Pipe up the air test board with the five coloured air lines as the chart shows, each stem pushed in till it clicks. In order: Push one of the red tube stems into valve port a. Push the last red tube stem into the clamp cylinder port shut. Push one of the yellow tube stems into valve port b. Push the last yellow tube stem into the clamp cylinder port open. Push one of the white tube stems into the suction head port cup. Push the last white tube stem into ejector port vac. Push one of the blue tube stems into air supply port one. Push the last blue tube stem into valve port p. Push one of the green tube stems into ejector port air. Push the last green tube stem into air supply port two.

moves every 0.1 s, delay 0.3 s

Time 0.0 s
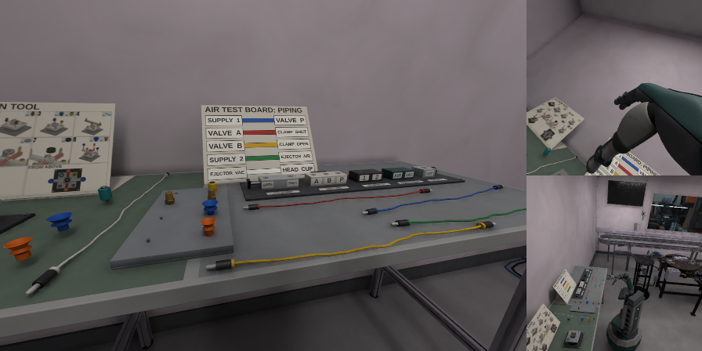C516 R498464281438554557468416545096t515488623i521606624m504606625e563544220 E527516

hold
R500499500
R500497500e500497500
R500493500e501493499
R500490500e501489499
R500487500e501486499
R500483500e500483500
R500480500e500480500
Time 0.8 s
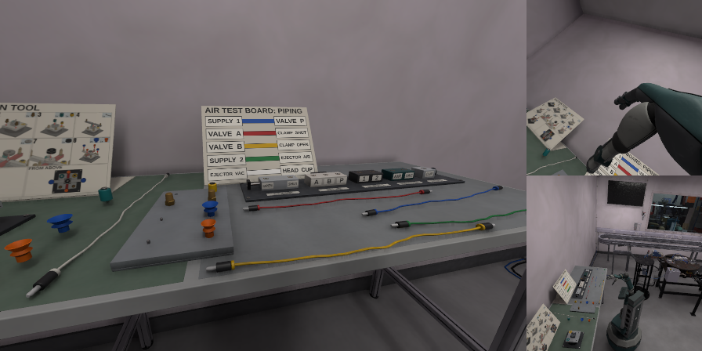C516 R498464281438554557468416545096t515488623i521606624m504606625e563544220 E527516

R500478500e498479502
R500475500e494478506
R500474500e493478507
R500476500e496478504
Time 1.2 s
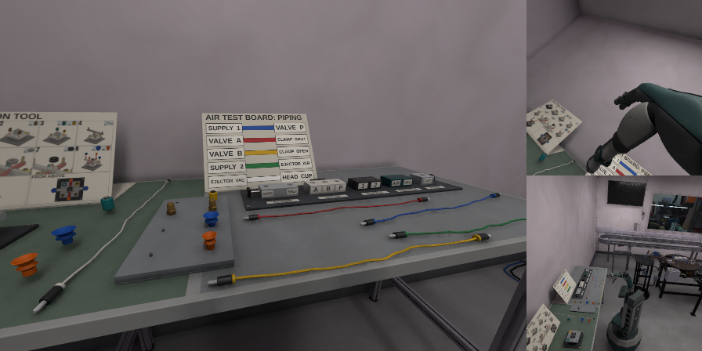C516 R498464281438554557468416545096t515488623i521606624m504606625e563544220 E527516

R500478500e500479500
R500480500e502479498
R500480500e502479498
R501479500e501479499
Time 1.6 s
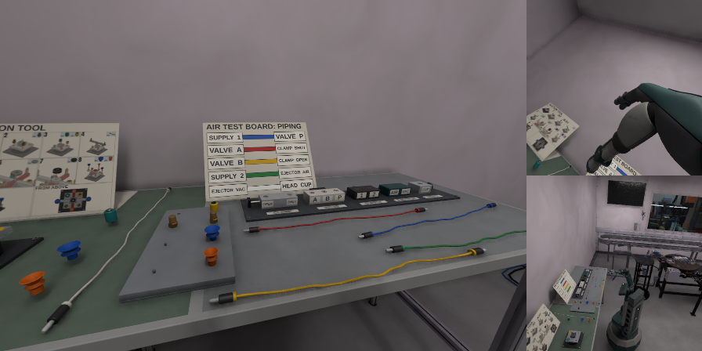C516 R498462281438554557468416545096t515488623i521606624m504606625e560543223 E527516

R500478500e499479501
R500479500e500479500
R500479500e500479500
R500479500e500479499
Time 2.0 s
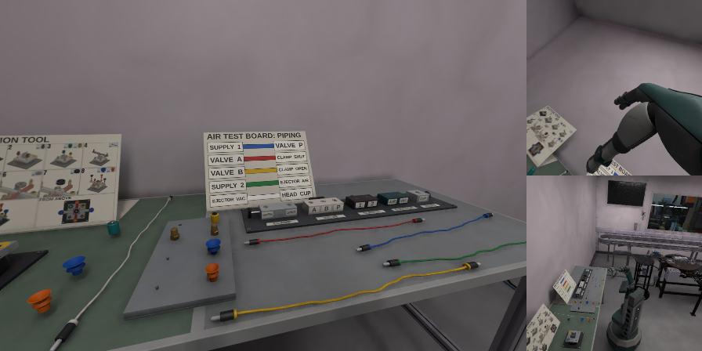C516 R498463281438554557468416545096t515488623i521606624m504606625e561544222 E527516

R500479500e501479499
R500478500e500478500
R501478500e501478499
R500478500e500478500
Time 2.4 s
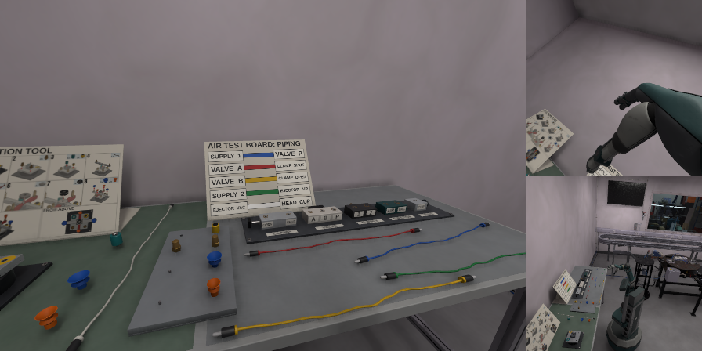C516 R498462281438554557468416545096t515488623i521606624m504606625e561543222 E527516

R500478500e500478500
R500479500e501479499
R500478500e499478501
R500478500e499479501
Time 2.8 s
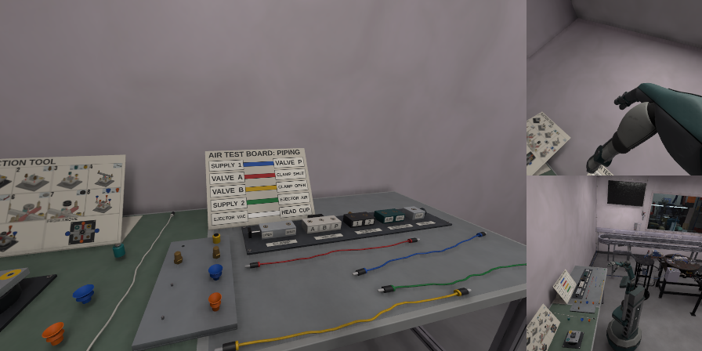C516 R498462281438554557468416545096t515488623i521606624m504606625e561543222 E527516

R500479500e500479500
R500480500e501479499
R500480500e501479499
R500480500e502479498
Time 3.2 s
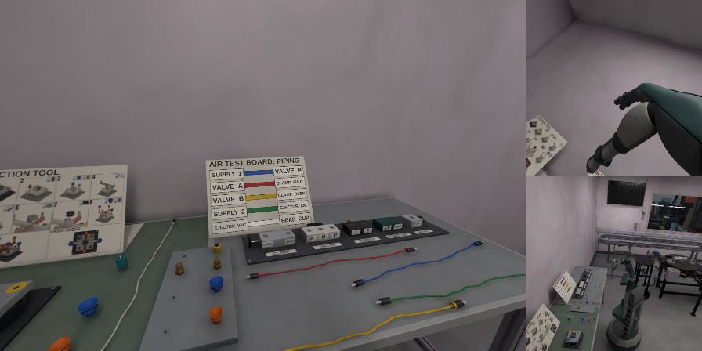C516 R498462281438554557468416545096t515488623i521606624m504606625e560543223 E527516

R501478500e500479500
R501477500e498478502
R499479500e500479500
R500479500e501479499
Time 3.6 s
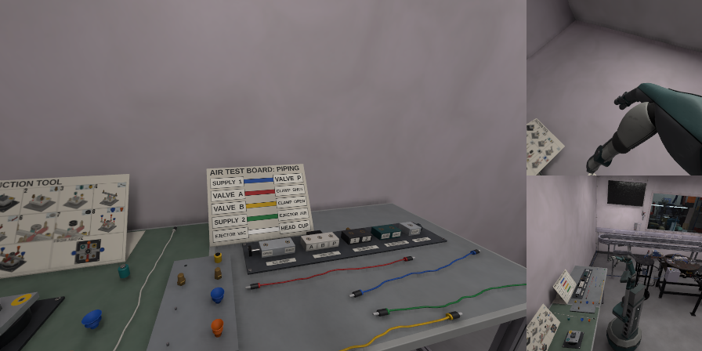C516 R498463281438554557468417545096t515488623i521606624m504606625e561544222 E527516

R501479499e501479499
R500479500e500479500
R500479500e501479499
R500479500e501479499
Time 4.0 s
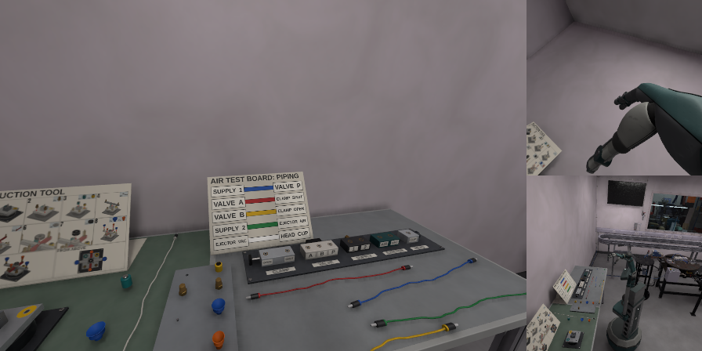C516 R498462281438554557468416545096t515488623i521606624m504606625e561544222 E527516

R500479500e500479500
R500479500e500479500
R500479500e500479500
R500478500e500479500
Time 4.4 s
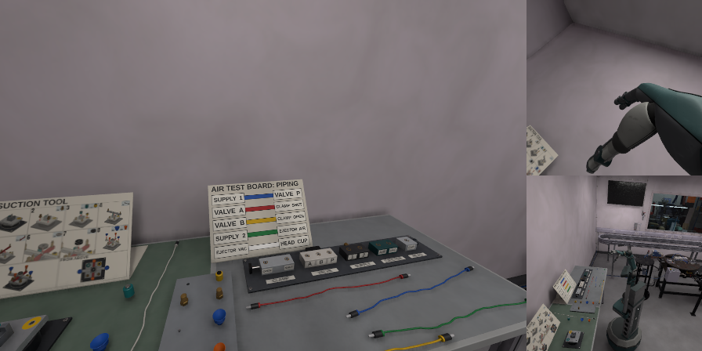C516 R498463281438554557468416545096t515488623i521606624m504606625e561544222 E527516

R500478500e500478500
R500480500e502479498
R500482500e505480495
R500485500e508482492
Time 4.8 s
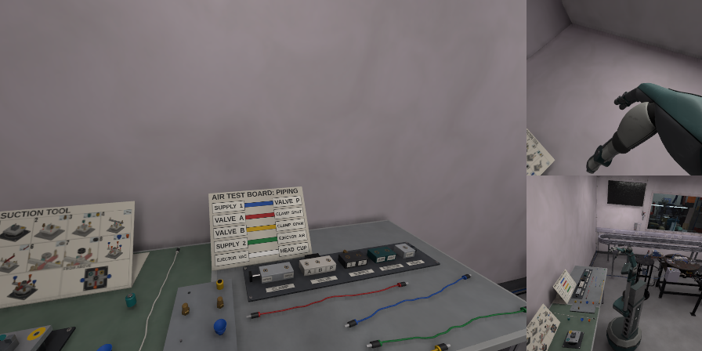C516 R498462281438554557468416545096t515488623i521606624m504606625e561544222 E527516

R501489500e505487494
R501493500e502493498
R500496500e499497501
hold
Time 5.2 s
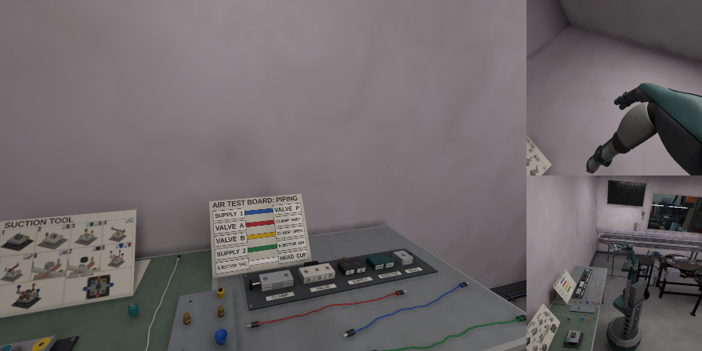C516 R498464281438554557468416545096t515488623i521606624m504606625e563544220 E527516

hold
hold
hold
R500499500
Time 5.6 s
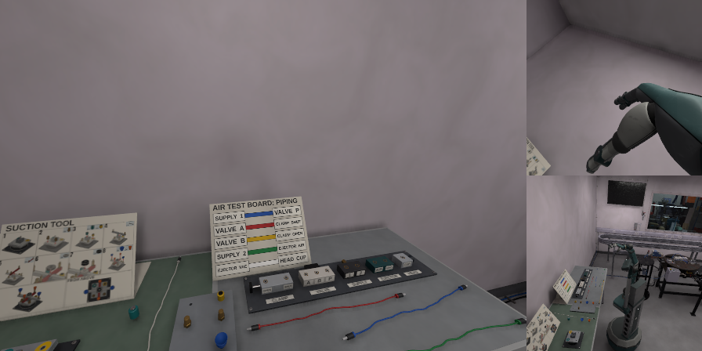C516 R498464281438554557468416545096t515488623i521606624m504606625e563544220 E527516

R500496500e500496500
R500493500e500493500
R500490500e500489499
R500486500e500487500
R500483500e500483500
R500480500e500480500
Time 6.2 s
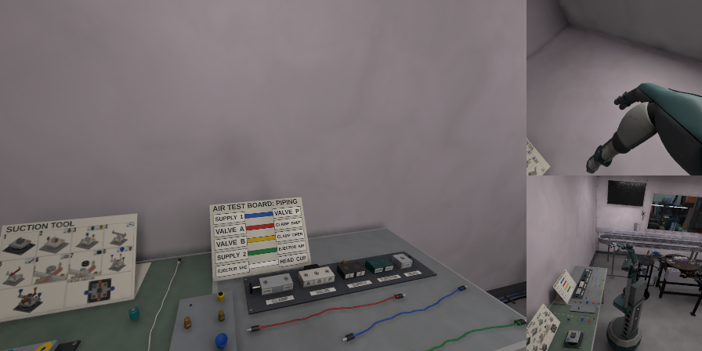C516 R498464281438554557468416545096t515488623i521606624m504606625e563544220 E527516

R501477500e499478501
R500474500e496477504
R500473500e494476506
R500476500e496477504
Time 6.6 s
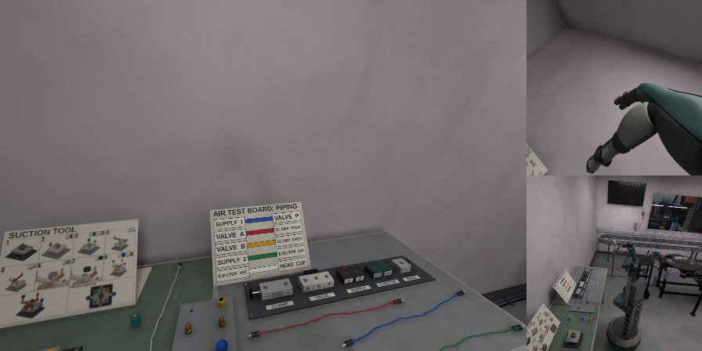C516 R498464281438554557468416545096t515488623i521606624m504606625e563544220 E527516

R500477500e497478503
R500478500e498479502
R500480500e501479499
R500480500e502479498
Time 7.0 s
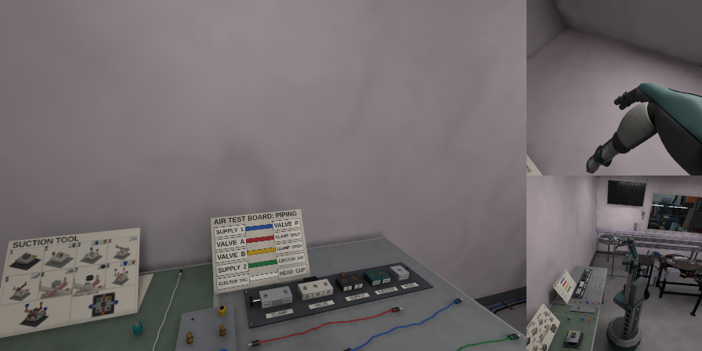C516 R498463281438554557468417545096t515488623i521606624m504606625e561544222 E527516

R501478499e500479500
R500479500e500479500
R500479501e499479501
R500479500e500479500
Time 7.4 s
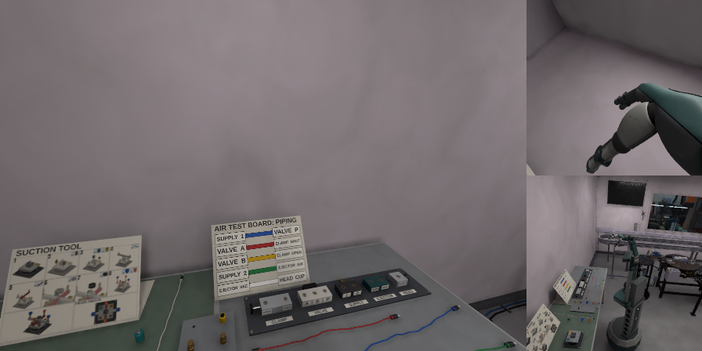C516 R498462281438554557468416545096t515488623i521606624m504606625e561544222 E527516

R500479500e501479499
R500478500e500479500
R500478500e500478500
R500479500e501479499
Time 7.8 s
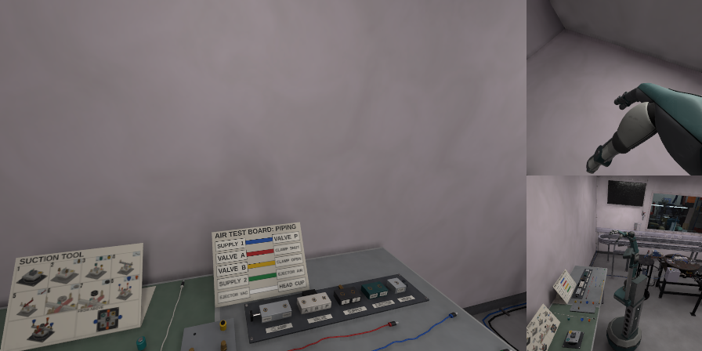C516 R498462281438554557468416545096t515488623i521606624m504606625e560543223 E527516

R500480500e502479498
R501478500e499479501
R500478500e499479501
R500479500e500479500
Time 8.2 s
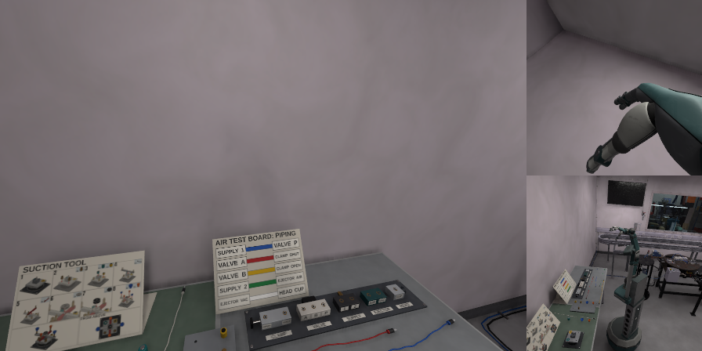C516 R498462281438554557468416545096t515488623i521606624m504606625e561543222 E527516

R500479500e501479499
R501479499e502479498
R500478500e500478500
R500479500e501479499
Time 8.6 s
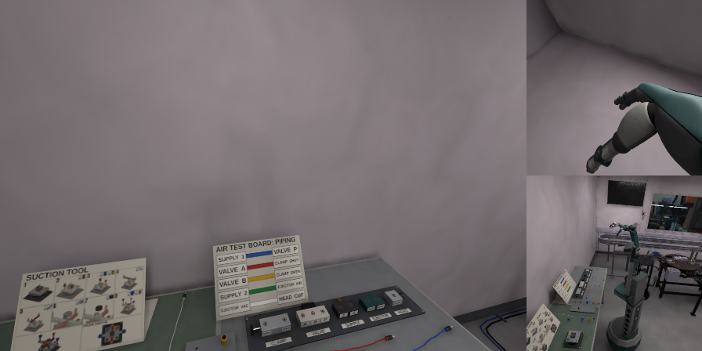C516 R498462281438554557468416545096t515488623i521606624m504606625e561543222 E527516

R500478500e499479501
R500479500e500479500
R500479500e500479500
R500478500e500479500
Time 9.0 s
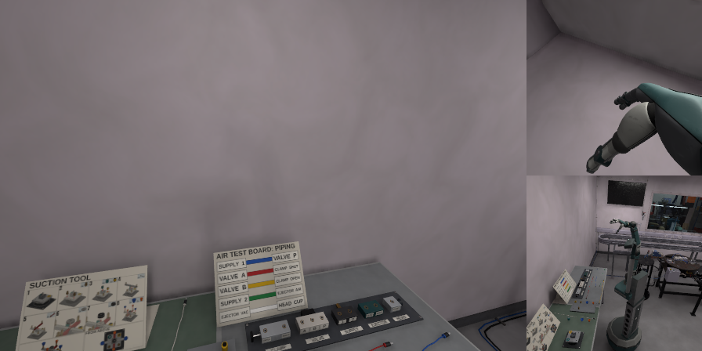C516 R498463281438554557468416545096t515488623i521606624m504606625e561544222 E527516

R500478500e500478500
R500479500e501479499
R500478500e500479500
R501478500e499478501
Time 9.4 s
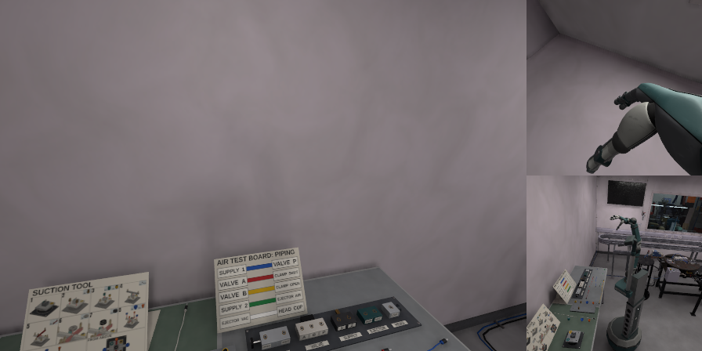C516 R498462281438554557468416545096t515488623i521606624m504606625e560543222 E527516

R500479500e501479499
R500479500e501479499
R500479500e501479499
R500479500e501479499
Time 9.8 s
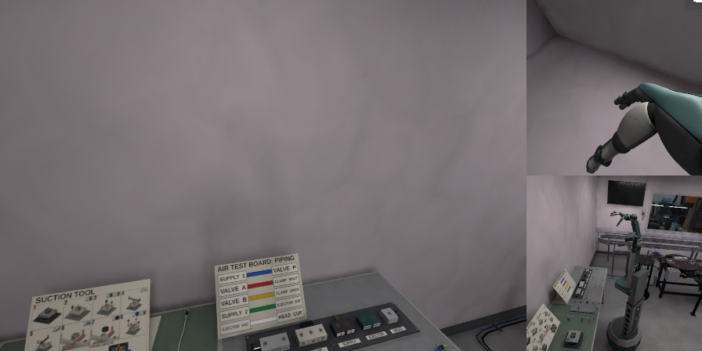C516 R498462281438554557468416545096t515488623i521606624m504606625e560543222 E527516

R500479500e501479499
R500480500e503479497
R500483500e507480493
R501486499e507483493
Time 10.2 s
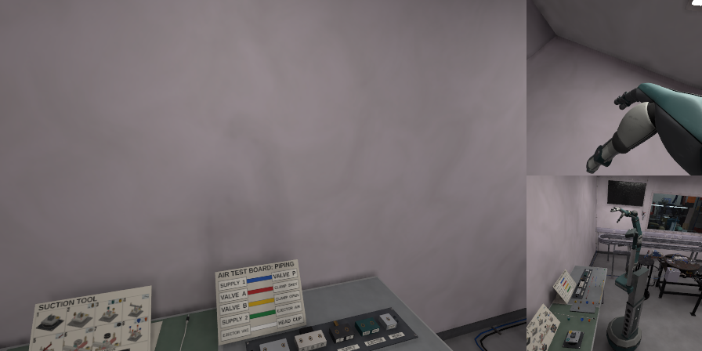C516 R498463281438554557468416545096t515488623i521606624m504606625e561544222 E527516

R501490499e503488497
R500493500e500494500
hold
hold
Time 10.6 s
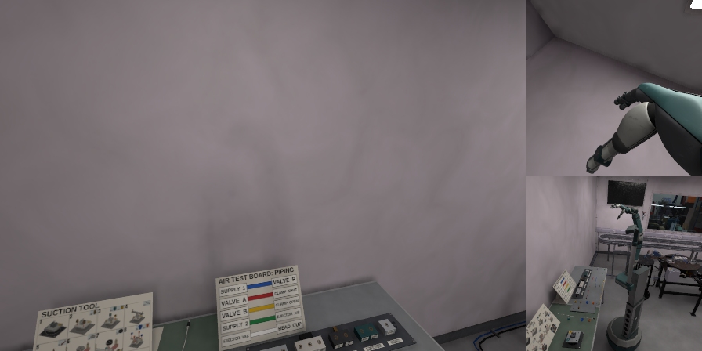C516 R498464281438554557468416545096t515488623i521606624m504606625e563544220 E527516

hold
hold
hold
E500501
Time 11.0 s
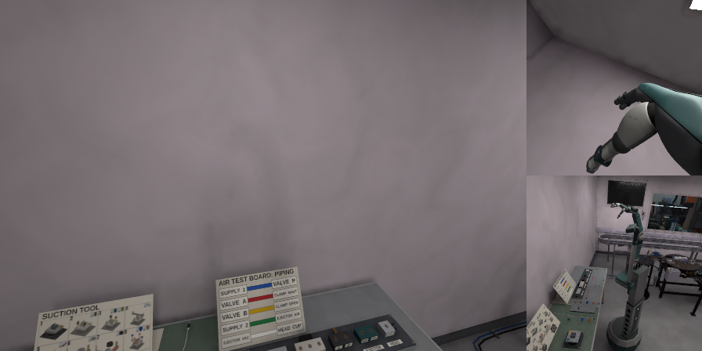C516 R498464281438554557468416545096t515488623i521606624m504606625e563544220 E527516

E497514
E490542
E482576
E475604
E472617
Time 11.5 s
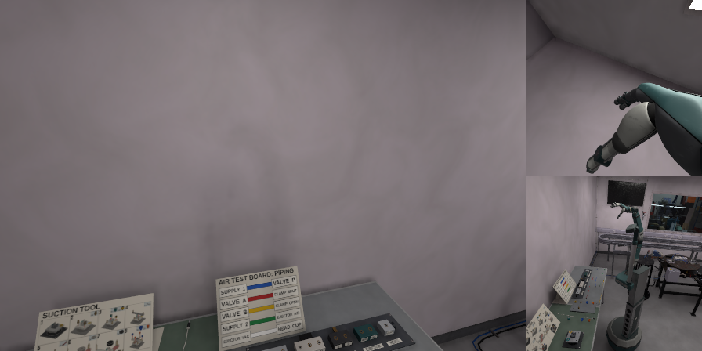C516 R498464281438554557468416545096t515488623i521606624m504606625e563544220 E527517

E473611
E479585
hold
hold
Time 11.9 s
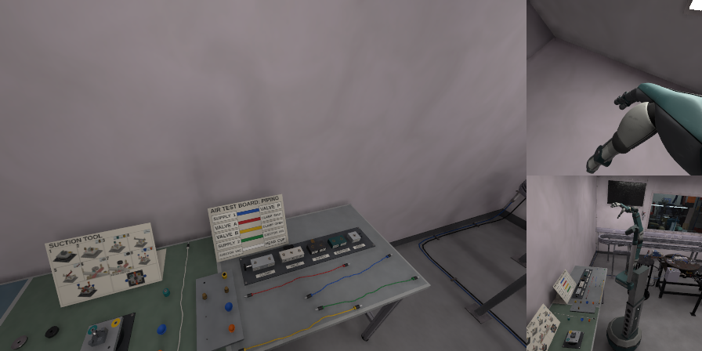C538 R493455283433554551464416542096t515488623i521606624m504606625e563535228 E522538

hold
hold
hold
hold
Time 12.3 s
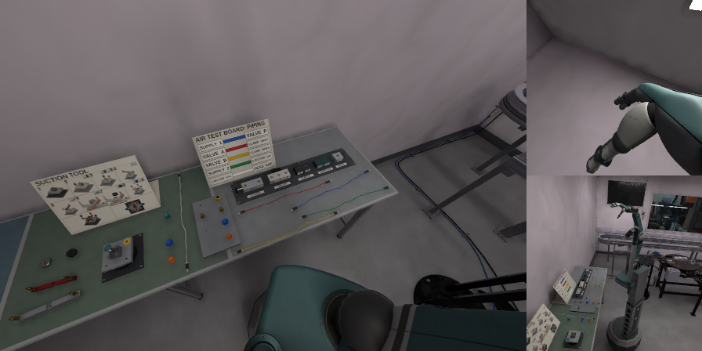C554 R489450287429554546461416539096t515488623i521606624m504606625e563530237 E518554

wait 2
Ri498500500m500487500
Ri496500500m500461491
Ri495500500m501444468
Rm502454454
Ri498500500m502478461
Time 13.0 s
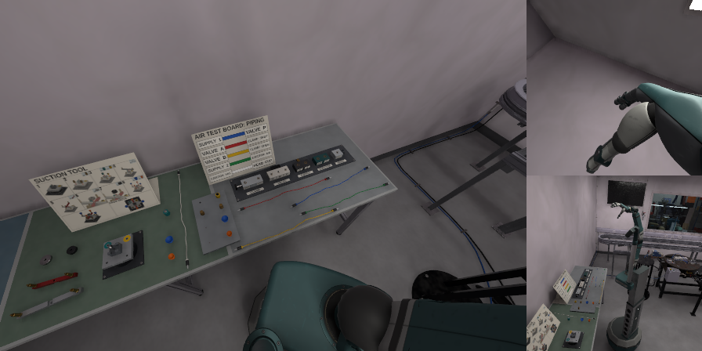C555 R489449287429554546461416539096t515488623i521606624m504603625e563529237 E518555

hold
Rm500499493
hold
R498501503t500509501i500491501m500500499
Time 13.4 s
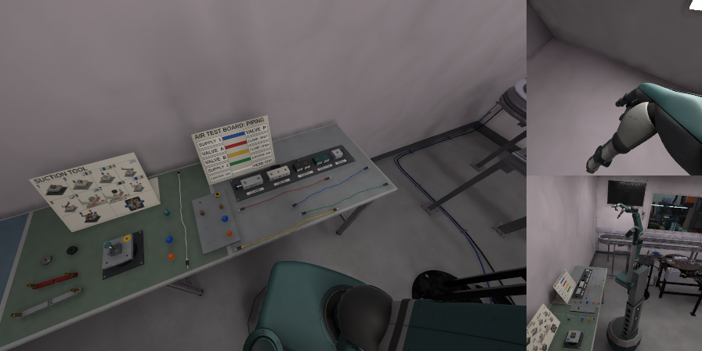C555 R489449287429554546461416539071t515488623i516604624m506544582e563529237 E518555

R492506510498501500500t500512501i500489501
R484512518496502500500t500513501i500487500
R476517527495503501500t500511496i499487490
R471522534494503501500t500511490i500486484
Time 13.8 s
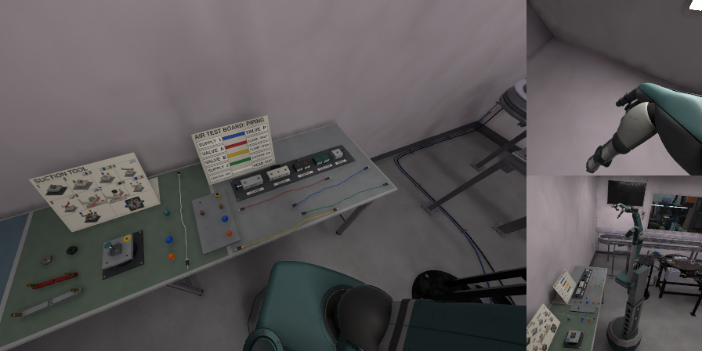C555 R489450287429554546461416539068t515490624i516603625m506543575e563529237 E518555

R469525537494503500500t501513483i501489484
R469527538494503500500t500510486i501490492
R470529538494503500500t500511491i501490497
R472531538494503500500t501510497i501495500
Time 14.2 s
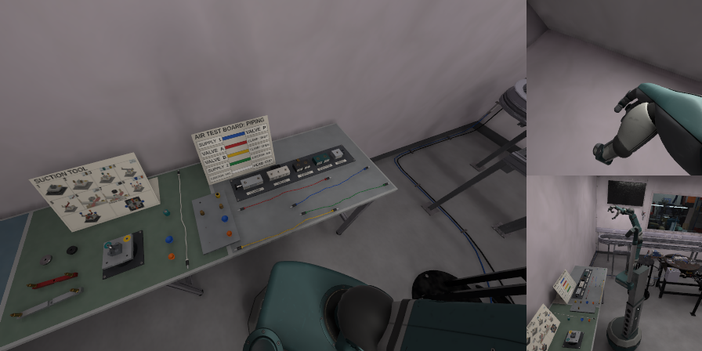C555 R480456297430557544463419546040t515507621i515582616m506544574e561529238 E518555

R474532537495503500500t501505499i501495500
R475533537495503500500
R476534537495503500500
R477535537495503500500
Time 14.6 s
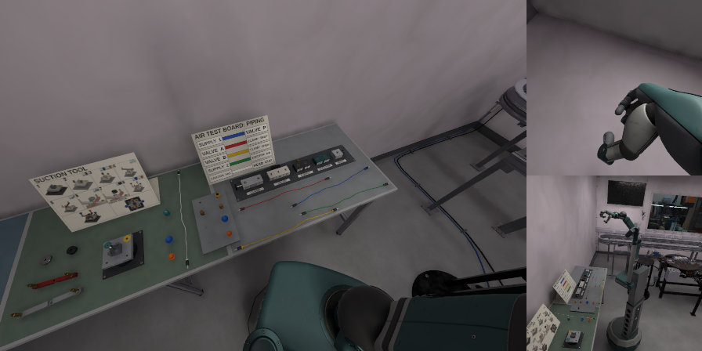C555 R467469313432561542465424555021t516521607i517571608m506544574e557528241 E518555

R479537536495503500500t500501500
R480538535495503500500
R481540534495503500500t500500499i500497499m500500499
R482541534495503500500t500499500i500499500m500500499
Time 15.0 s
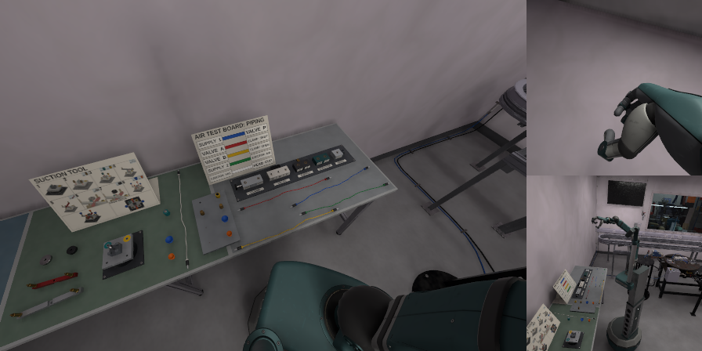C555 R457483328434564540468428562018t517523606i517568608m506544574e552528245 E518555

R484542533495503500500t500502500i500498499
R485543532495503500500i500501500m500500501
R487544532495503500500i500499500m500500501
R488545531495503499500i500501500
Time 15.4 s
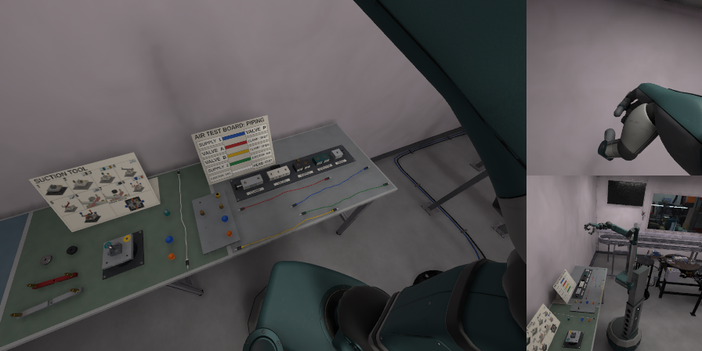C555 R448500343436567538470433568016t517524606i517566607m506544574e547528250 E518555

R489546529495503499500i500501500
R491547528495503500500
R493548527495503500500
R494548526495503500500
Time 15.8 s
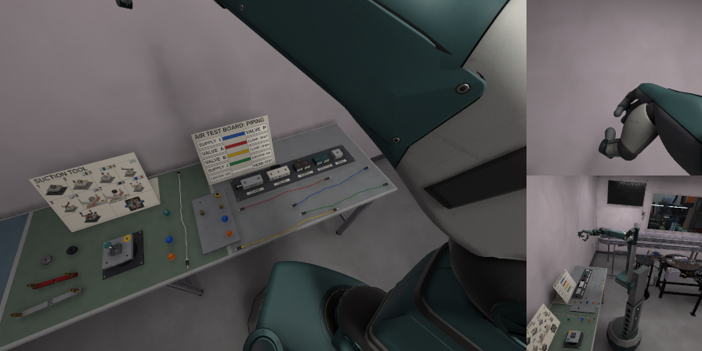C555 R442519356438570535473439574014t517526606i517566607m506543574e542529256 E518555

R494549525495503500500
R496551524495503499500
R498551523495503499500
R499552521495503500500
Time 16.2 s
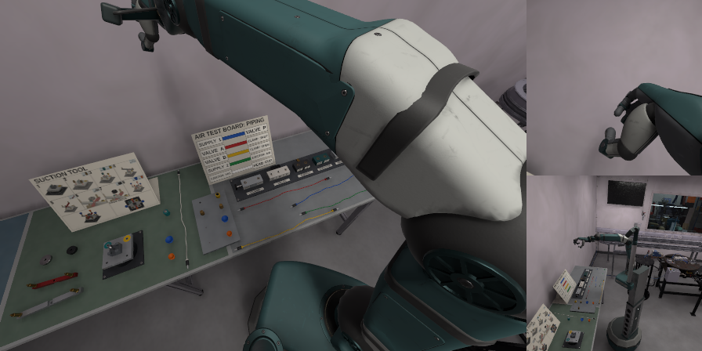C555 R438539367439573532476445580015t517526606i517567607m506544574e537530262 E518555

R500552519495503500500
R501552518496503500500
R503553517496503499500
R504553516495503499500
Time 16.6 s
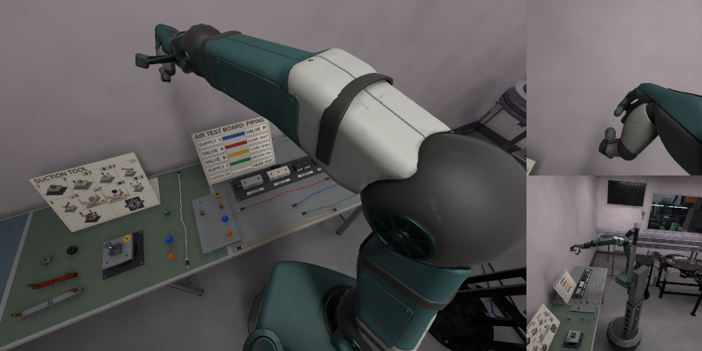C555 R437561377441575529480451585015t517526606i517567607m506544574e532533270 E518555

R505554514495503500500
R506554512495503500500
R508555510495503500500
R509554509495503499500
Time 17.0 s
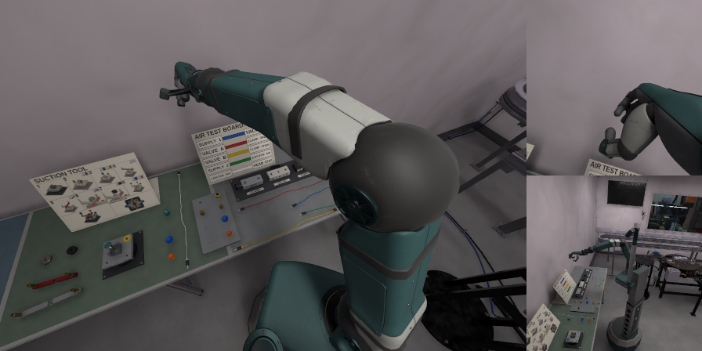C555 R438583384443578527483457589015t517526606i517567607m506544574e527536277 E518555

R510554507495503499500
R511555505495503500500
R512554504495503500500
R514554502495503500500
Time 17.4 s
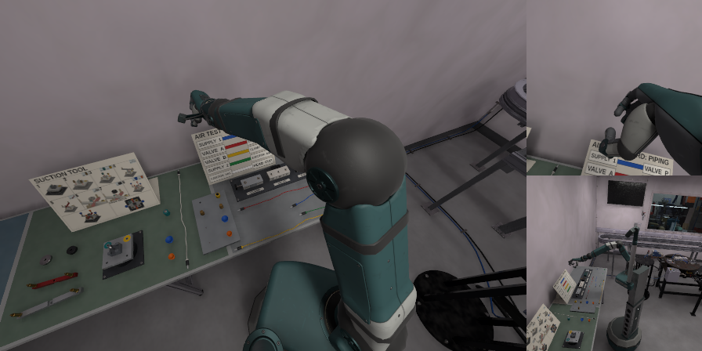C555 R440606388444580523487464592015t517526606i517567607m506544574e523541284 E518555

R515553501495503500500
R515553499495503499500
R516553497495503499500
R517553494495503500500
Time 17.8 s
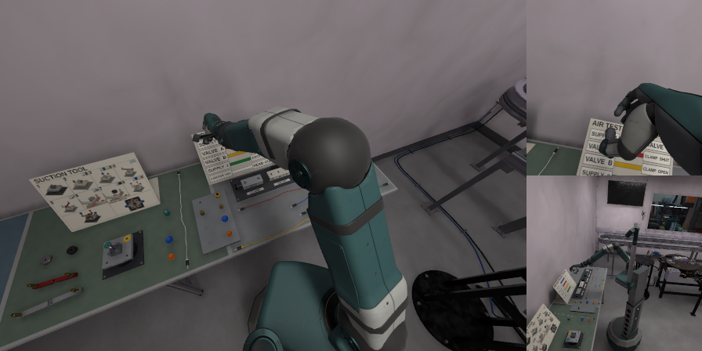C555 R445630389446581520491471595015t517526606i517567607m506544574e520547292 E518555

R518552493495504500500
R519552491495503500500
R520551489495503499500
R521550487495503499500
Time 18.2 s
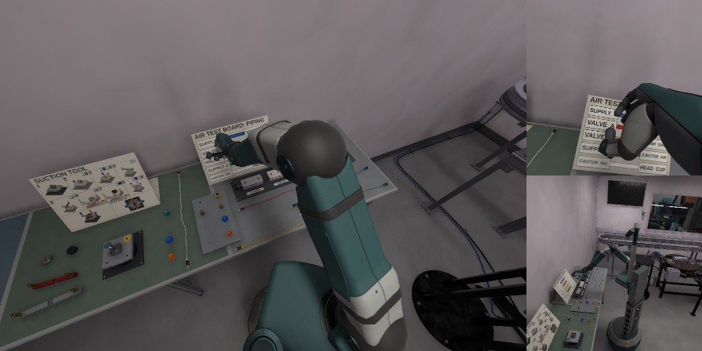C555 R452652388447583517495478597015t517526606i517567607m506544574e517554299 E518555

R522549486495504500500
R522548484495504500500
R523547482495503500500
R523546480495503499500
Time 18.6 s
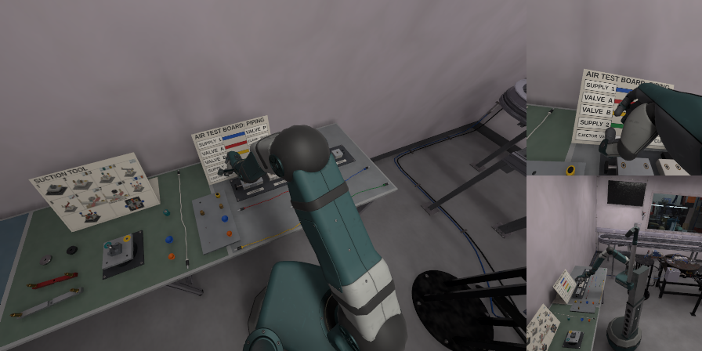C555 R460674383448585513500485599015t517526606i517567607m506544574e515562306 E518555

R524545478495504499500
R524544477495504500500
R525542475495504500500
R523538475495503499500
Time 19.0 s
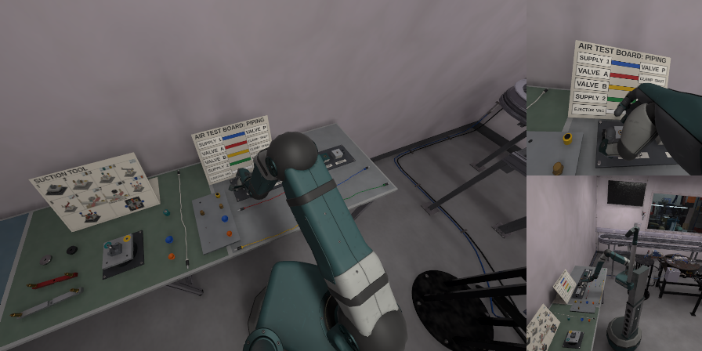C555 R469694375449586509505492600015t517526606i517567607m506544574e513572312 E518555

R520531479496503499500
R515522484
R507511492499501500500
R502503498
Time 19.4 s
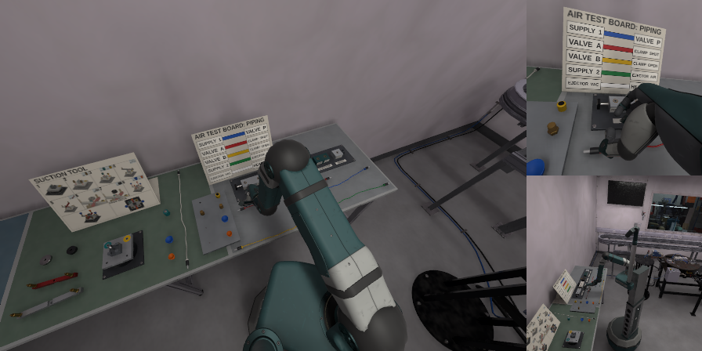C555 R479712365450586506511499599015t517526606i517567607m506544574e513582318 E518555

hold
hold
R492506503500499500500
R483514506500497500500
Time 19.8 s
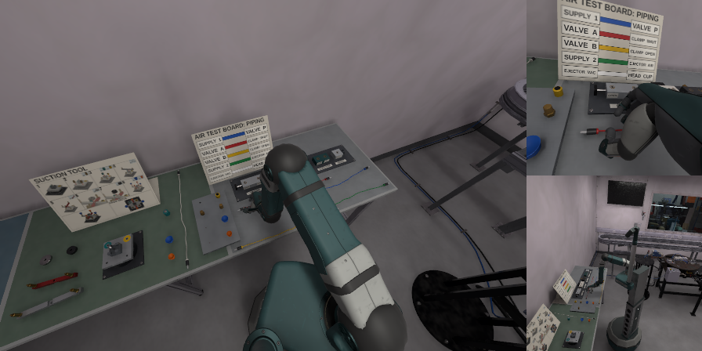C555 R482718361450587505512502599015t517526606i517567607m506544574e513586319 E518555

R479526508500497500500
R481534507500497500500
R487534505
R493529503500499500500
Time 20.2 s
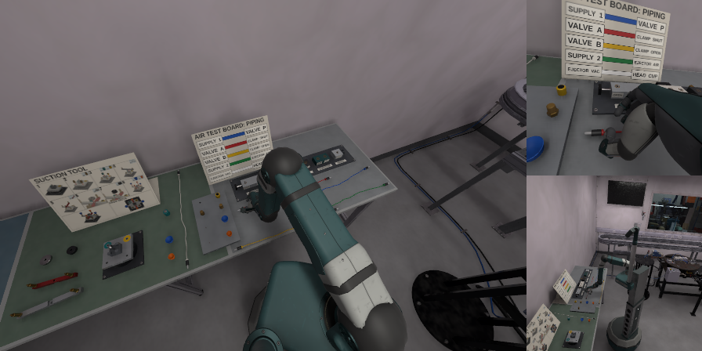C555 R478722362450587504510502599015t517526606i517567607m506544574e511589320 E518555

R497522501
R500516500
R501508500
hold
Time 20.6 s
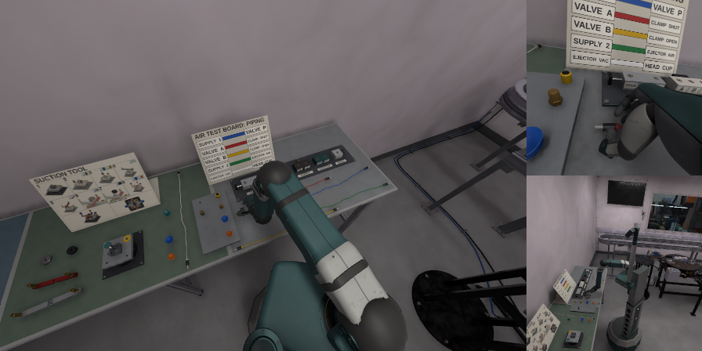C555 R473735364450587502508502600015t517526606i517567607m506544574e508603321 E518555

hold
Rt501505500i500496500
hold
Ri500496500
Rt500502500i500496500
